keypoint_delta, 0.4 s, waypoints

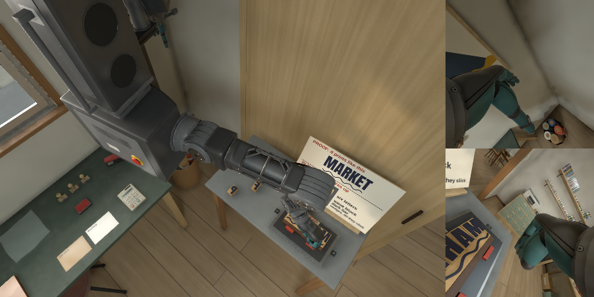R 292 1175 265, -2 93 -37, 78 -22 -59, 0, tips 21 44 80, 17 48 125, 6 43 74, -10 40 66. L -341 773 1117, 2 100 1, 51 0 -86, 96, tips 15 12 123, 21 -106 124, 4 -106 125, -13 -107 122. Base. Camera 1300, -5 84 54, 100 6 0

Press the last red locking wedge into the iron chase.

R469448465500500500500500499t500500500i500499500m500500500r500500501 L500500500 B500500500
